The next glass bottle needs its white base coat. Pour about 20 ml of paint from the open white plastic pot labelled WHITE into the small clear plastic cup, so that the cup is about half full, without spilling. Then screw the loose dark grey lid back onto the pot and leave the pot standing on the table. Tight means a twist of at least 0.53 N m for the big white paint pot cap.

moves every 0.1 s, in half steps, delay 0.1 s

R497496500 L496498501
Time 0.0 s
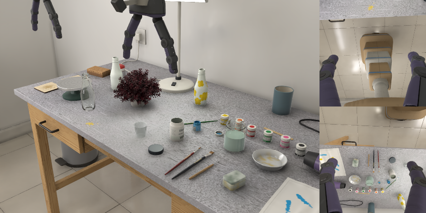C525 R495551430500600500430500571126t500426646i500574647e438472425 L415551511500600500570500429126t500575646i500426647e358478509

R496500501 L496502501
R494512499e506518501 L496512498e500514497
R494526499e505534504 L494526499e500526497
R497538500e508546504 L496538501e500536500
R497546500e507550507 L496548501e501542504
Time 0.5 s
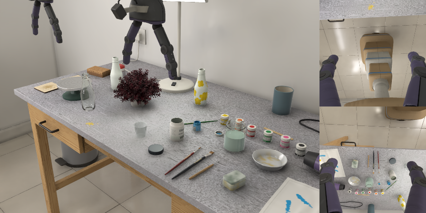C525 R495555430500600500430500571126t500426646i500574647e438476426 L415556511500600500570500429126t500575646i500426647e358481509

R497548500e507550507 L494550499e502544503
R496540501e505546504 L497542500e501542502
R497538500e507546503 L497538500e502542499
R496538498e507546503 L494538499e503542500
R496538498e507546503 L494538499e503542500
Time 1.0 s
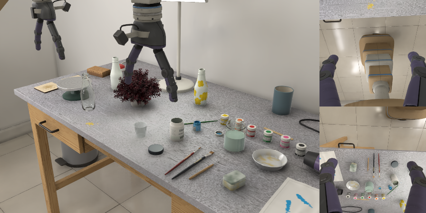C525 R495567430500600500430500571126t500426646i500574647e439488428 L415568511500600500570500429126t500575646i500426647e357491510

R496540501e505546504 L497540500e503542500
R496540501e505546504 L497540500e503542500
R497538500e505546504 L496540501e503542500
R497536500e506546505 L496540501e501542502
R497536500e506546505 L494538499e503540500
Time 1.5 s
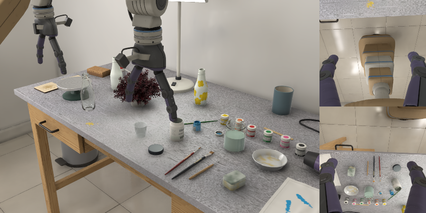C525 R495580430500600500430500571126t500426646i500574647e439502429 L415581511500600500570500429126t500575646i500426647e357503510

R494534499e505546504 L496534498e502538499
R496522498e504540499 L497524500e501534494
R497510500e506526498 Le501520494
R497500500
hold
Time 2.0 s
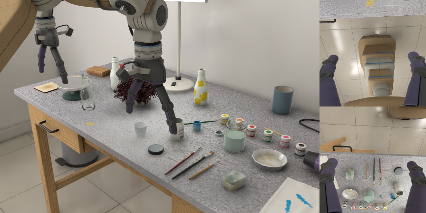C525 R495585430500600500430500571126t500426646i500574647e439510430 L415586511500600500570500429126t500575646i500426647e356509510

hold
hold
hold
hold
Le496492491
Le492488486
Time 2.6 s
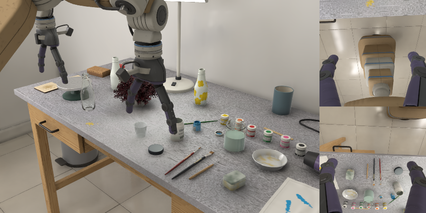C525 R495585430500600500430500571126t500426646i500574647e439509430 L415586511500600500570500429126t500575646i500426647e356509510

Lt500497500i500504500e492488486
R491506494495486503500e506504498 L497502502493490505500t500488500i500512500
R486514488489470508500e509504496 L498508504485476510500t500488500i500512500
R488522476482456513500e513510501 L502512506477466516500t500490500i500511500
R492524469478446513500e515520511 L503514508471458521500t500493500i500511500
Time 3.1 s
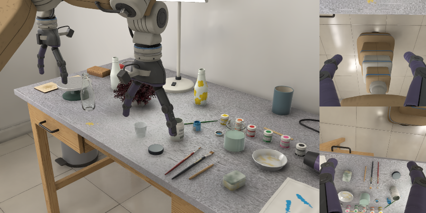C525 R493588428496600495420500561126t500426646i500574647e440510430 L415588511495600493578500437109t500563646i500438647e358511508

R501524463475442513500e513530522 L501516509465452520500t500494500i500511500e530554532
R511522463473442510500e512540531 L500516510466452517500t500495500i500511500
R524518461472440505500 L496516512463452514500t500494500i500511500
R535516463471440504500 L497516510463452509500t500493500i500511500
R547514466470440499500 L497516510460452506500t500492500i500504500
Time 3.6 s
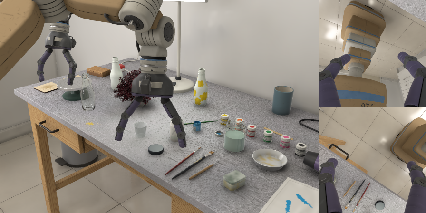C525 R496594418495596471401500516126t500426646i500574647e442518436 L416592513488592461596500472087t500555646i500452647e363522517

R558512471470440496500 L497516510461452503500t500492500i500505500
R569508480471440494500 L496518508460452499500t500492500
R579506490472440488500 L495518506459452495500t500503500
R584502504474440484500 L493518505461454493500t500495500i500515498
R588498516476440483500 L493516505463454489500t500498500i500501500
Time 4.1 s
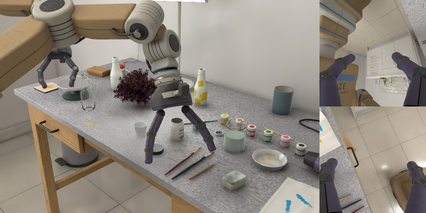C525 R514597411520584450408499461126t500426646i500574647e443535446 L417596514512571430599500516069t500544647i500459647e352537541

R592496530476440480500e500572517 L495516506464452484500i500498500
R595496540479440478500e504574517 L496516505464450481500t500498499
R593494554483440476500e504576509 L496516505465452478500
R589492567486438473500e502574506 L497514502467452474500
R582492581489438471500e496562505 L497512500473458475500
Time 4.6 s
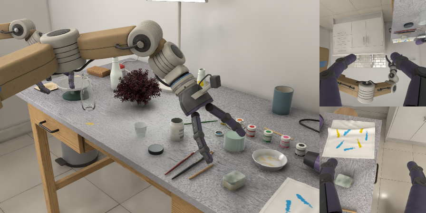C525 R540597420559567456441499419126t500426646i500574647e443552450 L417601516552542425582500557064t500541646i500461647e324568558

R577488595491438470500 L499510498477464477500
R565486606495438469500 L500504497484478484500
R552486611498438470500
R538484615501440470500 L499498496
R528482622505440469500
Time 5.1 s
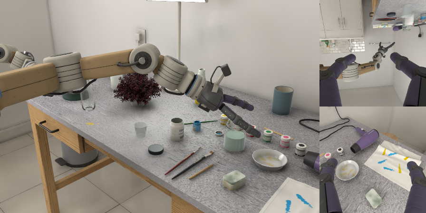C525 R560594447588546492492499400126t500426646i500574647e442565451 L418603518574521437565500576064t500541646i500460647e308584556

R511480620508440470500
R497480617511440470500
R486482608511446475500
R481484587512456482500
R485488552509470489500
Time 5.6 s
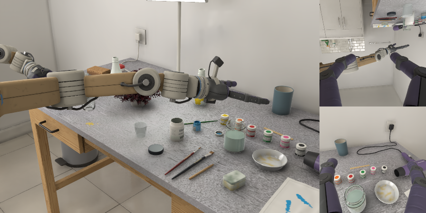C525 R562589480588522541543499410126t500426646i500574647e443575449 L418603517574521436565500576064t500541646i500460647e308584556

R493490517
R497494500503496498500
hold
R499496496502500499500
hold
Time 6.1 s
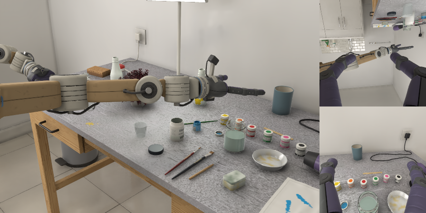C525 R560588488583516553554500416126t500426646i500574647e444576447 L418603517574521436565500576064t500541646i500460647e308584556

hold
hold
R499494496 L499494496
hold
L498496497
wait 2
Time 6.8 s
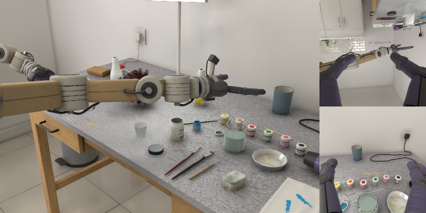C525 R561587487583516553554500416126t500426646i500574647e444576447 L418603517574521436565500576064t500541646i500460647e308584556

hold
R499492496498500497500
R502480496493498490500
R504466495487494482500
R505452497481492474500
R503440500476490466500
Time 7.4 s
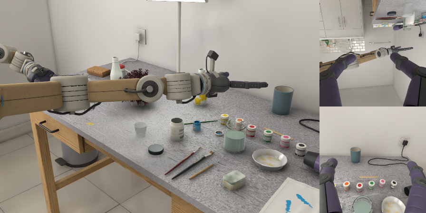C525 R562583487583512555556489418126t500426646i500574647e445577447 L418603517574521436565500576064t500541646i500460647e308584556

R501428504467488457500
R496420508459486449500
R486416518453484440500
R472418527446482435500
R459426539439478428500
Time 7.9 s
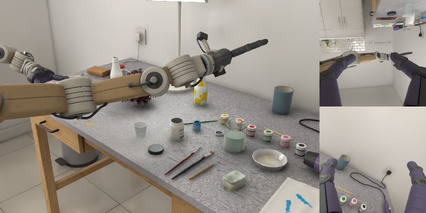C525 R559560492576496565544430443126t500426646i500574647e449579442 L418603517574521436565500576064t500541646i500460647e308584556

R444440549432474421500
R431464559427472417500
R417488569417468411500
R409516569415466411500
R411528561415466411500e535504460
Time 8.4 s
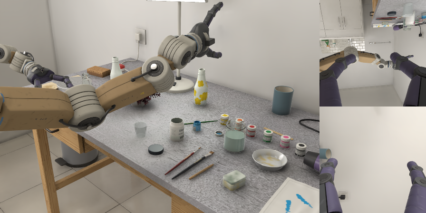C525 R542553508555498583487401506126t500426646i500574647e454583437 L418603517574521436565500576064t500541646i500460647e308584556

R429514541423472420500e541486461
R452490522433482430500e543464467
R473468507442490436500e541450468
R487470495444496439500e540444469
R498484484441500441500e536446467
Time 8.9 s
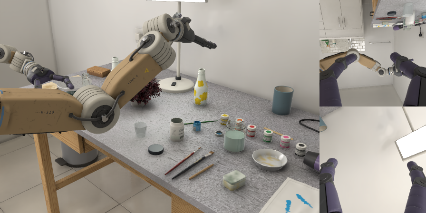C525 R528553516547521585428453551126t500426646i500574647e463579428 L418602517574521436565500576064t500541646i500460647e308584556

R509498474439504442500e533446467
R519506464438508444500e529448465
R525498460441510444500e525448465
R530478459447510442500e520446469
R529460462451508442500e515444472
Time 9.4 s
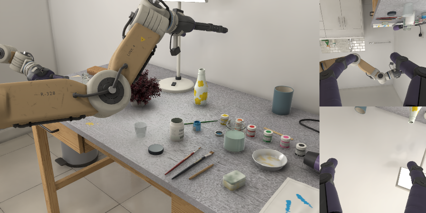C525 R533553508568533565427528562126t500426646i500574647e471566418 L418603517574521436565500576064t500541646i500460647e308584556

R529452462455510444500e513442474
R530456459457510447500e508450473
R529462458457508450500e505452469
R512468472450498450500e502452472
R471482511435478450500e494450482
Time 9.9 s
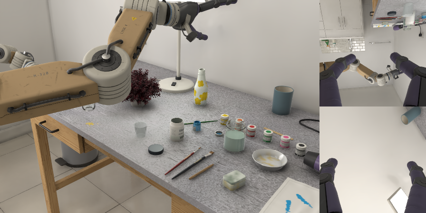C525 R542542497586517549460581542126t500426646i500574647e475552409 L418603517574521436565500576064t500541646i500460647e308584556

R418506553416450451500e491440494
R379538568398432453500e484432502
R370572545392428459500e480434499
R383592505392432466500e478436501
R408598464398442474500e477442499
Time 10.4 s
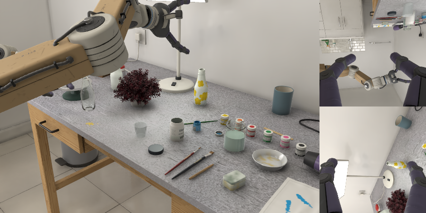C525 R517552509564534569504588453126t500425646i500574647e472536405 L418603517574521436565500576064t500541646i500460647e308584556

R432594435406452481500e476448497
R450582415416460489500e476452497
R463566406425468494500e478458496
R473552404434476497500e480464499
R478540407444482501500e481470501
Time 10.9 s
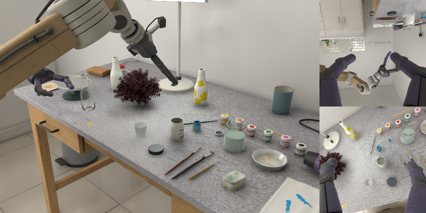C525 R503575489548573548541529414126t500425646i500574647e467522402 L418602517574521436565500576064t500541646i500460647e308584556

R483528421455488502500e484478502
R487520433465492503500e486482505
R489510454476496505500
R492504471485498503500
R496500488
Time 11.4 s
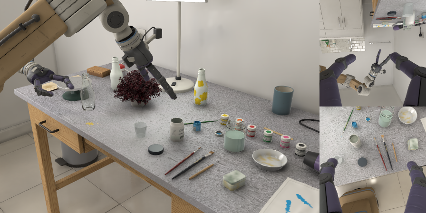C525 R500582471544586526549501413126t500425646i500574647e463516400 L418602517574521436565500576064t500541646i500460647e308584556

hold
hold
R497498500
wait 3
R497498500
hold
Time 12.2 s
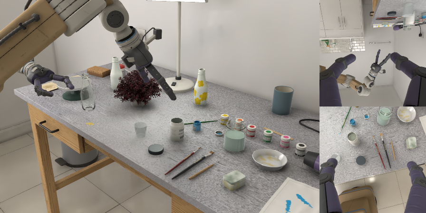C525 R499582470544587525549500413126t500425646i500574647e463516400 L418603517574521436565500576064t500541646i500460647e308584556

hold
hold
R495524513503500493500t500511500i500489500
R493552532507500485500t500512500i500488500
R493578549514500475500t500511500i500489500
R491594560522500465500t500508499i500490499
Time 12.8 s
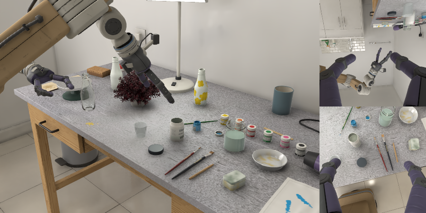C525 R499590475550582527549499413111t500436646i500563647e465521406 L418603517574521436565500576064t500541646i500460647e308584556

R491600563524500458500t500506500i500489500
R494602563524498458500t500505500i500496500
R498596560523498464500t500506500i500495500e497604586
R505582553519498472500t500499500i500496500e498606563
R514556537510498483500t500506501i500481500e502580530
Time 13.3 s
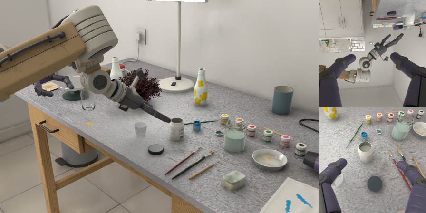C525 R499614491571558540549500413093t500444646i500554647e465538424 L418603517574521436565500576064t500541646i500460647e308584556

R519534523504500492500t500502500i500499500e500548514
R514514510t500501500i500499500e501524504
Rt500501499i500508499
R499496498
Ri500503500
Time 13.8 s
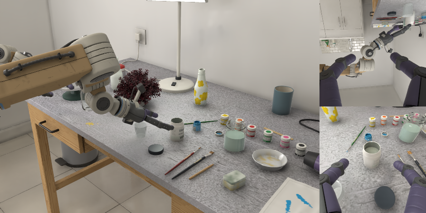C525 R502623498575550542549499413084t500447646i500548647e465550429 L417603517574521436565500576064t500541646i500460647e308584556

R502500499t500507500i500493500
R510504503t500504500i500496500
R519512509t500512500i500483500e503518500
R529518516502498499500t500507500i500495500e505528497
R537522521t500506500i500495500e503530500
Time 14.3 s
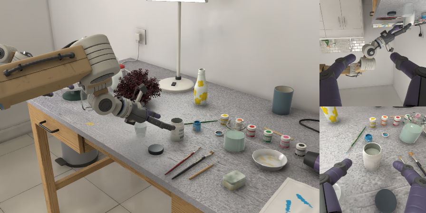C525 R504624499575550542549500413073t500454646i500544647e465551429 L417603517574521436565500576064t500541646i500460647e308584556

R536520519t500507499i500486498e500530503
R530518515t500499500i500499500e500534500
R521512509t500499500i500502500
R513506505
hold
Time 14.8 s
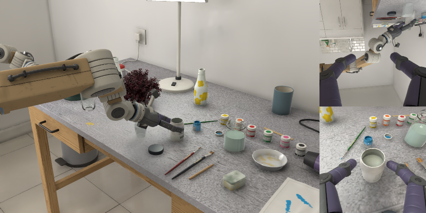C525 R513630504575550543550500413060t500460646i500537646e465559429 L418603517574521436565500576064t500541646i500460647e308584556

R502498499
hold
hold
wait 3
R499496496
hold
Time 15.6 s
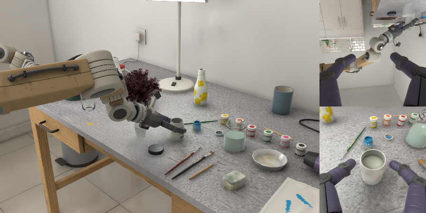C525 R514630505575550543550500413062t500460646i500539646e465559429 L418603517574521436565500576064t500541646i500460647e308584556

hold
hold
Rt500512500i500488500
hold
Rt500512500i500488500
Rt500502499i500496499
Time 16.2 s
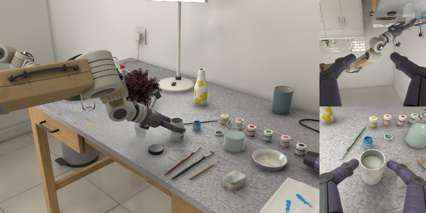C525 R514630505575550543550500413047t500469646i500532647e466559429 L418603517574521436565500576064t500541646i500460647e308584556

Rt500510497i500483495
Rt500520493i500469488
Rt500525491i500464485
Ri500466486
Rt500527490i500464485
hold
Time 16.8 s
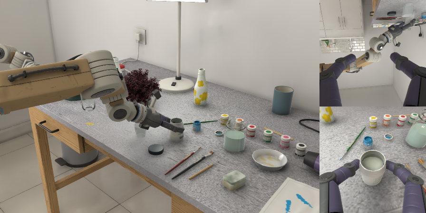C525 R514630505575550543550500413040t500471645i500528645e466559429 L418603517574521436565500576064t500541646i500460647e308584556

Rt500526491
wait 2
R494480499
R485464503501502502500
R459450512503508510500
R432442521504514519500
R407440532507520527500
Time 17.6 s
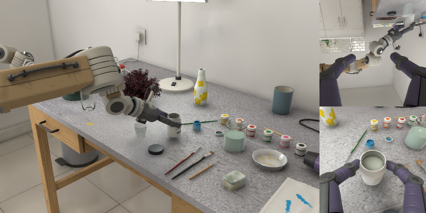C525 R510624506575552542548502412040t500472645i500528645e465556429 L418603517574521436565500576064t500541646i500460647e308584556

R393448536509524533500
R387454538510524535500
R388460535510522535500e430466560
R396474532510518527500e425458556
R409488528507514520500e428466547
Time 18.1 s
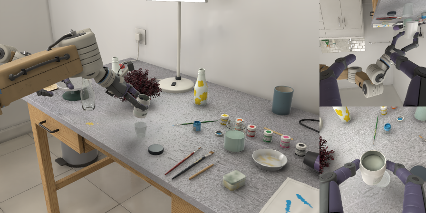C525 R483612516565568534528521406040t500472645i500528645e452549443 L418603517574521436565500576064t500541646i500460647e308584556

R443508516e449488531
R476518505502502503500e474498516
R493514497501500502500
R498502497
hold
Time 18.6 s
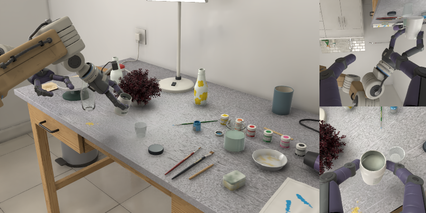C525 R470614520561572533519526406040t500472645i500528645e442544450 L418603517574521436565500576064t500541646i500460647e308584556

hold
hold
hold
hold
hold
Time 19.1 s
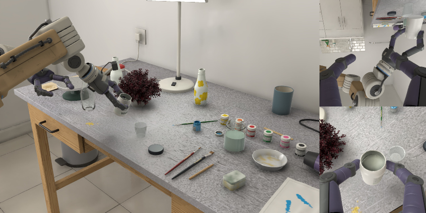C525 R470614520560573533520526406040t500472645i500528645e442545450 L417603517574521436565500576064t500541646i500460647e308584556

R509496489501500502500
R521496481502500503500
R531498471503500508500
R536502467504500512500
R532514472509498520500
